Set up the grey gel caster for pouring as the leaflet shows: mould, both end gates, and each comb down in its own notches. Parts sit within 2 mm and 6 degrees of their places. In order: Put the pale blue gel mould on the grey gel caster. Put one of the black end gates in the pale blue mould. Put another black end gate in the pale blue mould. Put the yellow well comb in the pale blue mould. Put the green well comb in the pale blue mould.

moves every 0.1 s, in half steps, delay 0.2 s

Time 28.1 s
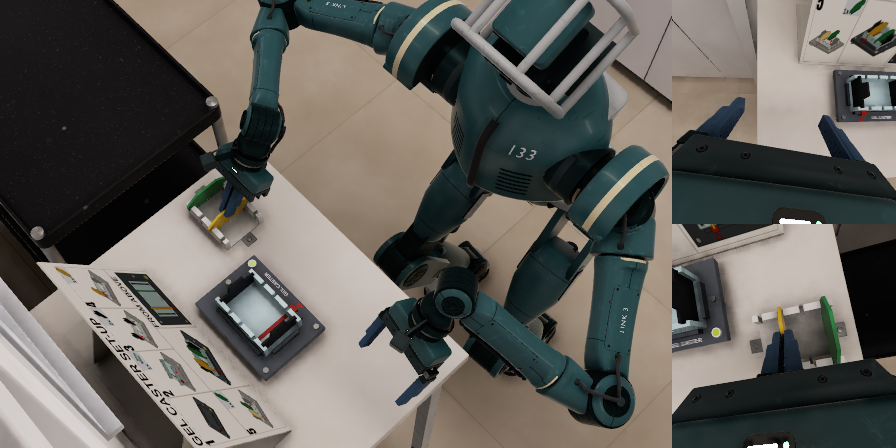C563 R435903458461585465433499574004e463866551 L507878371449581471450500587104e592872357

R507418481
R518426450
R529450420500500498500e464514399
R536476401e468514384
R539492394
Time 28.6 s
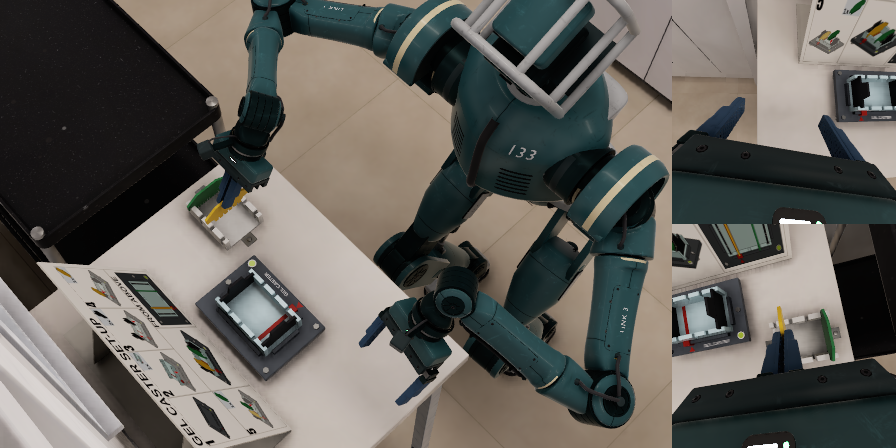C563 R437887453461585465433500574004e459865543 L507878371449581471450500587104e592872356

R541500394
R541502394500500500500
R541502394
R541502396
R538506400
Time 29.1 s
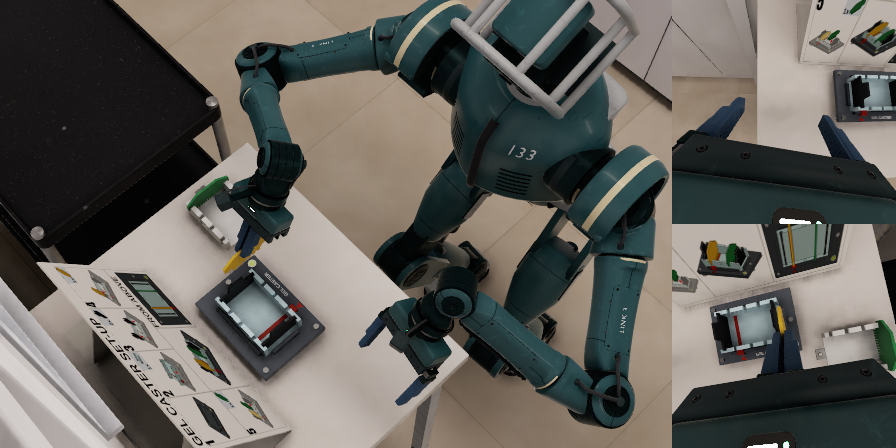C563 R446884428462586465433500574004e454868511 L507878371449581471450500587104e592872356

R534512411
R522522441
R511526470
R503518491500500498500
R502508498
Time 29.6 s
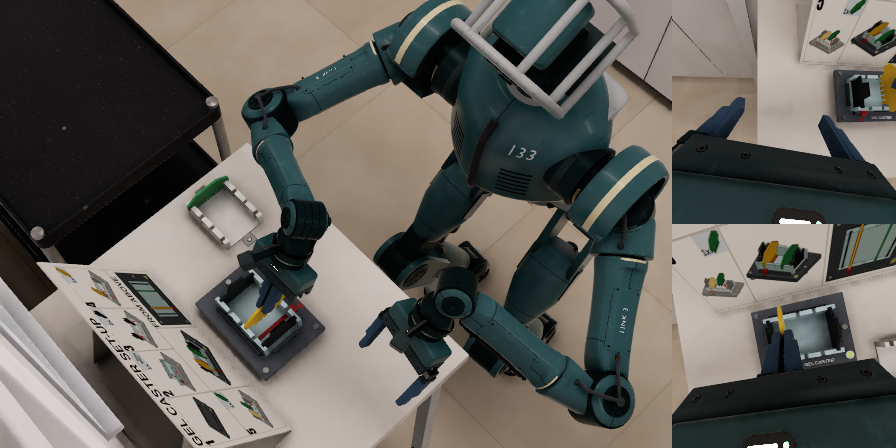C563 R456886402462586466433499574004e459868487 L507878371449581471450500586104e592872356

hold
hold
hold
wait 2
R500510502498498502500
R500522502
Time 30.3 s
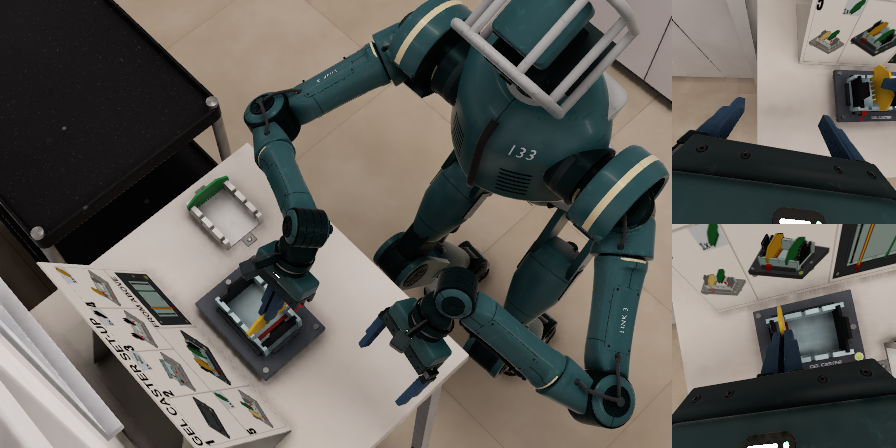C563 R457889400462586466433500574004e460869486 L507878371449581471450500587104e592872356

R500528500498500500500
R498526500
R498526500
R500524500
R500516500
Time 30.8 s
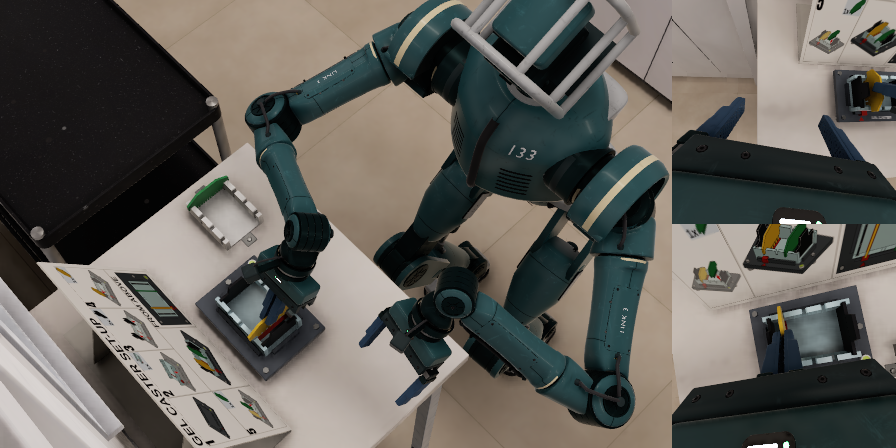C563 R457894400462585464432501574004e460872488 L507878371449581471450500587104e592872356

hold
hold
R500500500500500500510
R500498500500500500509
hold
R500496500
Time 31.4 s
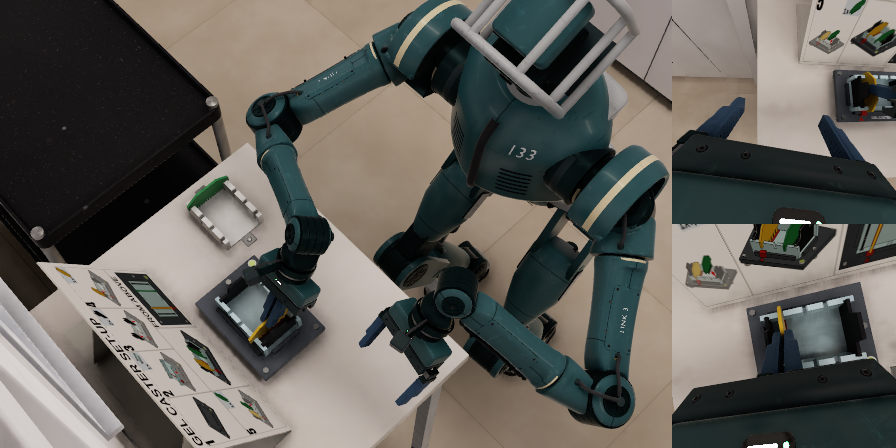C563 R457897400462585464432501574006e460874489 L507878371449581471450500587104e592872356

R500484500
R499468504
R488456526
R475456553502500500509
R460470578
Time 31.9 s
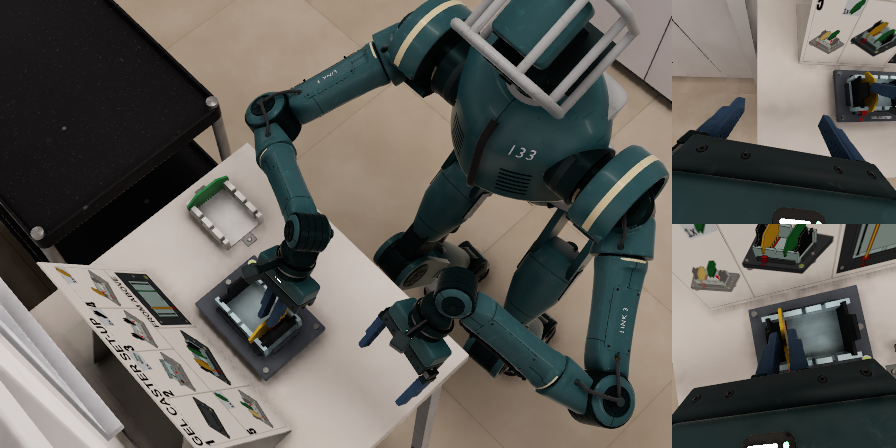C563 R457894400462585464432501574013e460872489 L507878371449581471450500587104e592872356

R455488593500500500500
R452498601
R452500601
R452500599
R452500599
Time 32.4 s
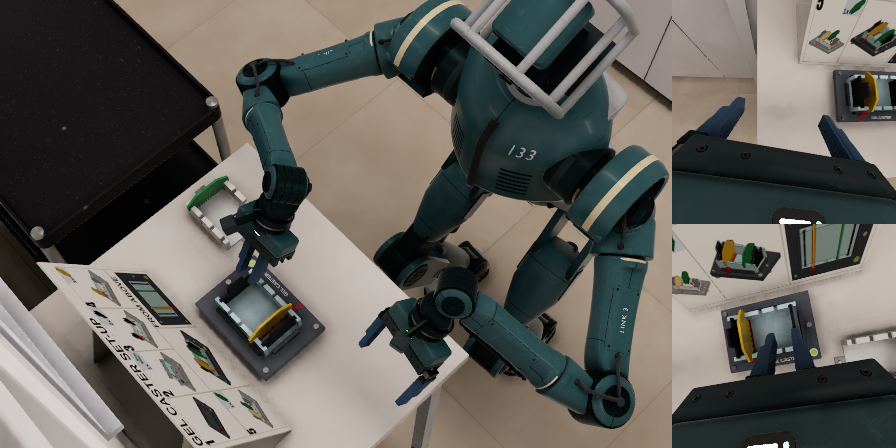C563 R447887421461585464432500574022e455870509 L507878371449581471450500587104e592872356

R452500601
R452500601
R454500599
R454502599
R459516590
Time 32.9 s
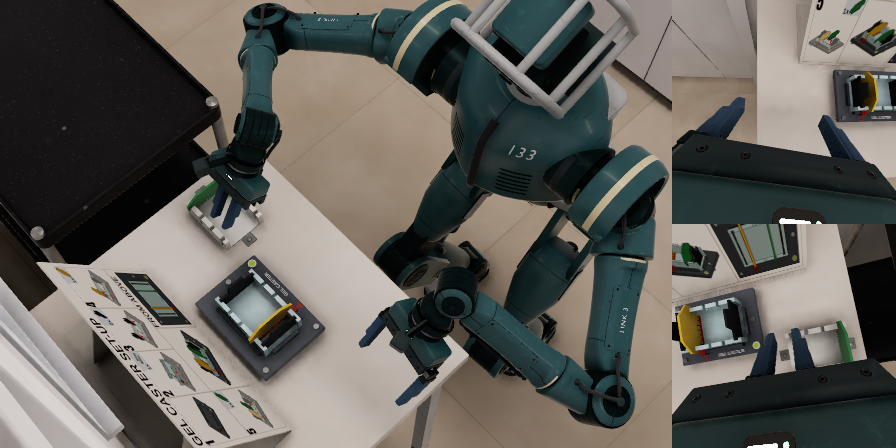C563 R434887448462585464432500574022e458866538 L507878371449581471450500587104e592872356

R464528575
R477536544
R491534518
R499522504
hold
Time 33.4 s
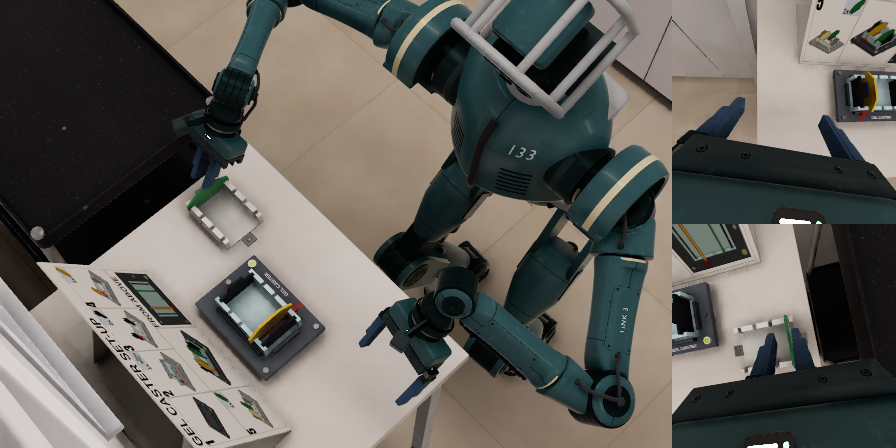C563 R424892469462585464432500574022e467857559 L507878371449581471450500587104e592872356

hold
hold
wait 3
R500512500
R502524502500502502500
R502530502
